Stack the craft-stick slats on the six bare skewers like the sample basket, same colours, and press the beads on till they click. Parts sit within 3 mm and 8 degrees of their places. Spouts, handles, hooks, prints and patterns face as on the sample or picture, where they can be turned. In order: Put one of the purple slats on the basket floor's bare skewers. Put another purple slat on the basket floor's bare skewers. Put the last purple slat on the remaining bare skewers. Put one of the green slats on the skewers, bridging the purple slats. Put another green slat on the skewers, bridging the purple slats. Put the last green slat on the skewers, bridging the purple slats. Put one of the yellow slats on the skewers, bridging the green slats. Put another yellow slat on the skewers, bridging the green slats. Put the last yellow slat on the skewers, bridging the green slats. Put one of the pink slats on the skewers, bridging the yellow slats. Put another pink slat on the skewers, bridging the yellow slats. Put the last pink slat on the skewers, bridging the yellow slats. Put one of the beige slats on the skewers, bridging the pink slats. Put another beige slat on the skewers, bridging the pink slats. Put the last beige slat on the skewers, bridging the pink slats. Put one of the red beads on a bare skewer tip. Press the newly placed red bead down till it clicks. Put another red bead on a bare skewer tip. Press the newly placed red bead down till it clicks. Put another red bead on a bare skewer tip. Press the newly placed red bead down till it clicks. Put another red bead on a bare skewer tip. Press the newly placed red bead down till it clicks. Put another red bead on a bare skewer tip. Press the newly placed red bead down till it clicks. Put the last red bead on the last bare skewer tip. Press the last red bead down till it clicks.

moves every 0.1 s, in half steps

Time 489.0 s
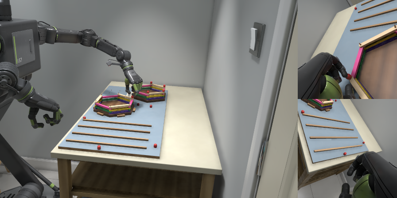C521 R421611455501600500583499556008t518530607i518564608m507543574r490540566l479539560e332551417 L483628597501600499437501578008t518470606i518438607m507457574r490460565l478461559e412564663

L496496506i498493506
L498496502
L500490502
L502484500i499496501
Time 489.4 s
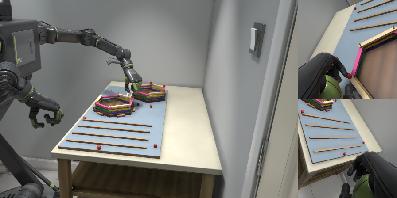C521 R421611455501600500583499556008t518530607i518564608m507543574r490540566l479539560e332551417 L483627597500600500438500578010t518470606i517433612m507456574r490460565l478461559e412563663

L514480499i500498500
L532482499i501504496
L564486499i501505496
L591494497
